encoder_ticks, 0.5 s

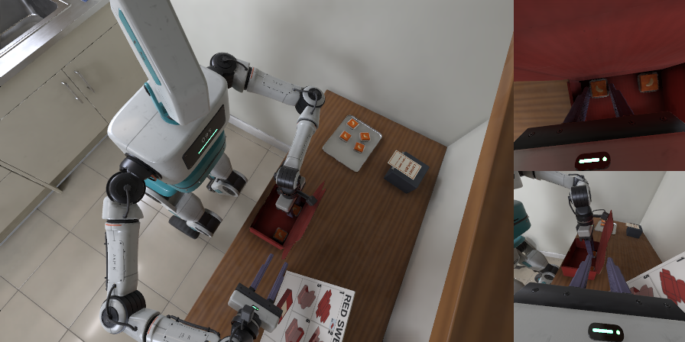R joints 57 56 -44 83 -49 81 -71, 501 -190 978, 2 91 -42, 100 0 3, 36. L joints 80 19 -87 101 -114 91 -100, 474 39 805, 25 3 -97, 0 -100 -3, 46. Torso joints 278. Base. Camera 446 -281 1785, -16 36 -92, 87 50 4
2702,2688,1549,2993,1490,2966,1244,36,2955,2267,1061,3195,750,3085,914,46,278,0,0,2048

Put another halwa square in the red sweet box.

2702,2688,1549,2993,1490,2966,1244,36,3004,2274,1099,3224,808,3136,922,57,278,0,0,2048
